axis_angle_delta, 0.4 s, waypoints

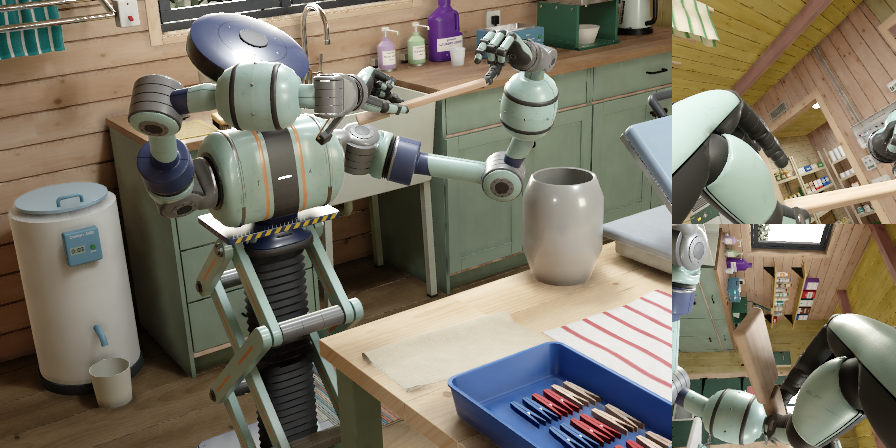R 423 113 392, 10 89 -45, -88 29 37, 4, tips 16 33 124, 16 57 125, 6 45 62, -10 43 55. L 468 273 439, 32 -84 -43, -26 36 -90, 25, tips 15 -19 125, 15 -74 126, 6 -43 74, -10 -40 66. Camera 1871 -827 788, -83 45 -34, 50 87 -7

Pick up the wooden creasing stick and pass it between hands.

right position: 0.0 0.0 0.0; gripper: 0.0; thumb: 0.2 1.4 -0.4; index: 0.2 -1.3 -0.5; middle: 0.0 0.0 0.1; ring: 0.0 0.0 0.0
left position: 1.1 -2.5 -1.8; rotation: -0.75 0.52 -0.42 1.2; gripper: 2.3; thumb: 0.0 -0.3 0.0; index: 0.0 0.2 0.0; middle: 0.0 0.0 0.0; ring: 0.0 0.0 0.0
